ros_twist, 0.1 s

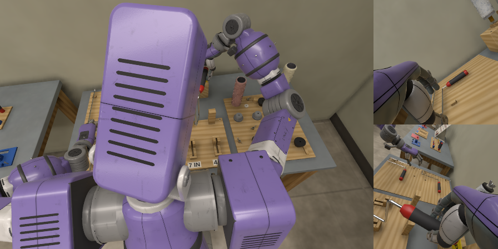R 543 -166 319, -9 -1 -100, 32 95 -4, 18, tips 15 29 124, 24 62 125, 5 62 125, -10 43 56. L 465 317 129, 46 10 -88, -88 -6 -47, 51, tips 15 -14 125, 23 -79 125, 7 -79 126, -10 -40 66. Base. Camera -21 -78 861, 55 -1 -84, -10 -99 -6

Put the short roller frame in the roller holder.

right_twist: {linear: {x: -0.088, y: -0.113, z: -0.174}, angular: {x: 0.01, y: 0.12, z: 0.86}}
right_gripper: {position: 0.004}
right_thumb: {thumb_x: 0.000, thumb_y: 0.000, thumb_z: 0.000}
right_index: {index_x: 0.000, index_y: 0.000, index_z: 0.000}
right_middle: {middle_x: 0.000, middle_y: 0.000, middle_z: 0.000}
right_ring: {ring_x: 0.000, ring_y: 0.000, ring_z: 0.000}
left_twist: {linear: {x: -0.114, y: 0.016, z: -0.086}, angular: {x: -0.16, y: 0.98, z: -0.15}}
left_gripper: {position: 0.051}
left_thumb: {thumb_x: 0.000, thumb_y: 0.000, thumb_z: 0.000}
left_index: {index_x: 0.000, index_y: 0.000, index_z: 0.000}
left_middle: {middle_x: 0.000, middle_y: 0.000, middle_z: 0.000}
left_ring: {ring_x: 0.000, ring_y: 0.000, ring_z: 0.000}
cmd_vel: {linear: {x: 0.000, y: 0.000}, angular: {z: 0.00}}
